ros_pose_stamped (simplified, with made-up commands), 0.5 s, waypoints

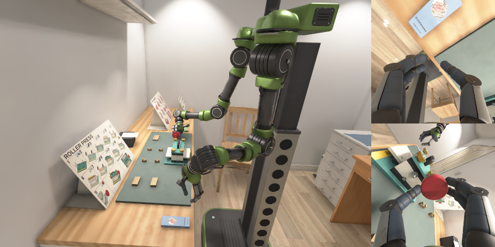R 472 -189 962, 10 99 -2, 34 -2 94, 44, tips 0 -30 144, 12 31 146, -12 32 146. L 363 351 932, 0 0 -100, 76 -65 0, 29, tips 0 23 146, 12 -22 147, -12 -22 147. Base. Camera 377 961 1510, 3 -93 -37, -100 -4 3
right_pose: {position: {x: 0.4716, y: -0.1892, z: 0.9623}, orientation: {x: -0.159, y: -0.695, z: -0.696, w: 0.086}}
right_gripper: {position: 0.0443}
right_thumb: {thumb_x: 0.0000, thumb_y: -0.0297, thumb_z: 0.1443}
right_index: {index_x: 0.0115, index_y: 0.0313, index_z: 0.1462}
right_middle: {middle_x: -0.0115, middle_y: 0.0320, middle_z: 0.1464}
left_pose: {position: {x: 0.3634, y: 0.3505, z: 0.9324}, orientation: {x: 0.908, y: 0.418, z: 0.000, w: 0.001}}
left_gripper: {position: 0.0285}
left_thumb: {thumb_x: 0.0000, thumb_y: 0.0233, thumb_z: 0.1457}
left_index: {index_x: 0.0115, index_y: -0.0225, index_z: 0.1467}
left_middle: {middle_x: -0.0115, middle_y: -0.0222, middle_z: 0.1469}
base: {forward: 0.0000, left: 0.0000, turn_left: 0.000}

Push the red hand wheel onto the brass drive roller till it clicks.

right_pose: {position: {x: 0.4703, y: -0.2030, z: 0.9237}, orientation: {x: -0.185, y: -0.683, z: -0.684, w: 0.176}}
right_gripper: {position: 0.0298}
right_thumb: {thumb_x: 0.0000, thumb_y: -0.0032, thumb_z: 0.1346}
right_index: {index_x: 0.0115, index_y: 0.0083, index_z: 0.1401}
right_middle: {middle_x: -0.0115, middle_y: 0.0081, middle_z: 0.1395}
left_pose: {position: {x: 0.3641, y: 0.3505, z: 0.9321}, orientation: {x: 0.908, y: 0.418, z: 0.000, w: 0.001}}
left_index: {index_x: 0.0115, index_y: -0.0219, index_z: 0.1467}
left_middle: {middle_x: -0.0115, middle_y: -0.0221, middle_z: 0.1469}
base: {forward: 0.0001, left: 0.0000, turn_left: 0.000}
